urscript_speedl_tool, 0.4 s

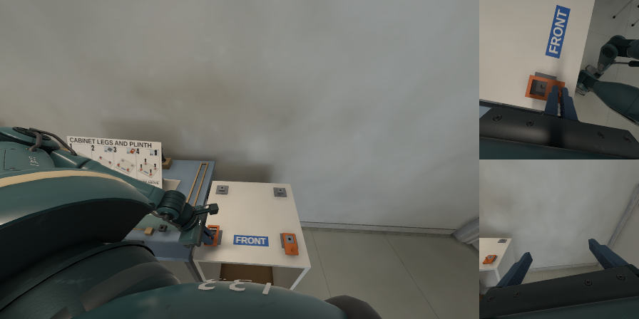R 474 266 -137, 33 12 94, 89 -38 -26, 110. L -102 553 250, 37 93 -1, -5 1 -100, 6. Base. Head 33 39. Camera 1332, 0 63 78, 100 0 0

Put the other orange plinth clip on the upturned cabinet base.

speedl(in_tool([0.000, 0.000, 0.000, 0.00, 0.00, 0.00]), a=5) # right
rq_move(0) # right
speedl(in_tool([0.003, 0.010, 0.013, -0.01, 0.00, 0.02]), a=5) # left
rq_move(255) # left
set_base([0.000, 0.000, 0.000])
set_head([0.00, 0.00])
